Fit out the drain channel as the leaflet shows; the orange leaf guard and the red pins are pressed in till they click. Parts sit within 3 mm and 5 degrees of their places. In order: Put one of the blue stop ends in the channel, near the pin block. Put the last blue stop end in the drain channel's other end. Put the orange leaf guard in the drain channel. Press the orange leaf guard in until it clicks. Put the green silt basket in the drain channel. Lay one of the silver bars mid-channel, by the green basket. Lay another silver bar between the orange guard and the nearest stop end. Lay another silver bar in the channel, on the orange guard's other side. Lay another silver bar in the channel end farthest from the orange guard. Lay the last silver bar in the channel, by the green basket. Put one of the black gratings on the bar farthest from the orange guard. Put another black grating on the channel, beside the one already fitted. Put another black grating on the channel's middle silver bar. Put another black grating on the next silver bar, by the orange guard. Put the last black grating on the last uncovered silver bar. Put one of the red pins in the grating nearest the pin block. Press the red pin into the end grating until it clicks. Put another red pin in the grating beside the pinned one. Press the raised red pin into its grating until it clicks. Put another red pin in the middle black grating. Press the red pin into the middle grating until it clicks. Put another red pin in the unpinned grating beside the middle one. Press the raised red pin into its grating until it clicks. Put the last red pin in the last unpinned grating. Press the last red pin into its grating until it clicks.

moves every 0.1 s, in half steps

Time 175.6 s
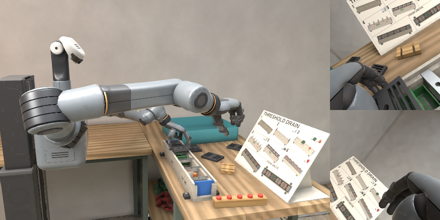C512 R553558458538587532568450554031t517523624i526571624m506570624r487540566e437531393 L519618576506599486403503477073t517496624i528407625m506407624r486457557e420580633

L500496500
hold
hold
hold
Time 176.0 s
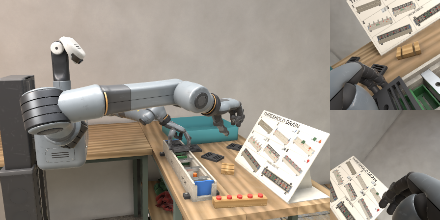C512 R553558458538587532568450554031t517523624i526571624m506570624r487540566e437531393 L519617576506599486403502477073t517496624i528407625m506407624r486457557e420579633

hold
L500500500t501481500i500508501m500510500
L499500502500500503500t500492500i500503500m500504500
Lt500501500i500499500m500499500
L500500500i500499500m500499500
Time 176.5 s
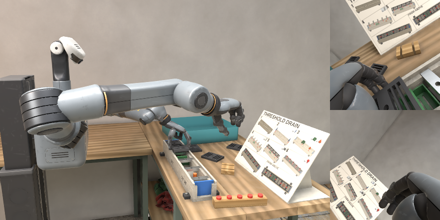C512 R553558458538587532568450554031t517523624i526571624m506570624r487540566e437531393 L519617576505599487403502477075t516498624i528406625m506407624r486457557e420579633

Lt500501500i500498500m500498500
Lt500505500i500496500m500496500r500501501
Lt500507500i500495500m500494500r500502504
Li500497500m500494500r500502506
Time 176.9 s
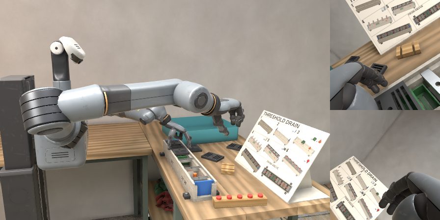C512 R553558458538587532568450554031t517523624i526571624m506570624r487540566e437531393 L519617576504599487403501477086t516504624i528401625m506402624r487459559e420579633

Lm500498500r500502506
Lr500501505
Lm500501500r500500504
Lm500501500
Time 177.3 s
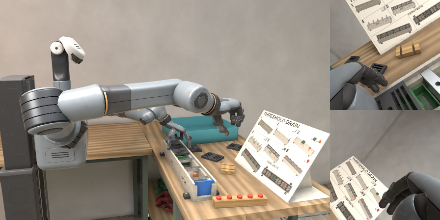C512 R553558458538587532568450554031t517523624i526571624m506570624r487540566e437531393 L519617576504599487403501477088t516505624i528401625m506401624r487460566e420579632

hold
L500498500
L500480500
L505458504500496500500t501502500i500498500m500498500
L537458515502484501500
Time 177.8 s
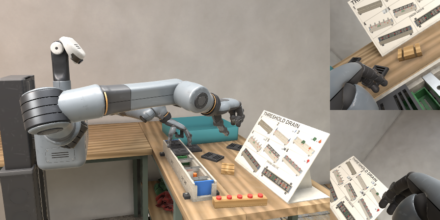C512 R553558458538587532568450554031t517523624i526571624m506570624r487540566e437531393 L519613576505599486403501476089t516506624i528401625m506401624r487459566e421578633

L575468529506472502500i500499500
L601488536509464505500
L611506542509458505500
L613514543509456505500
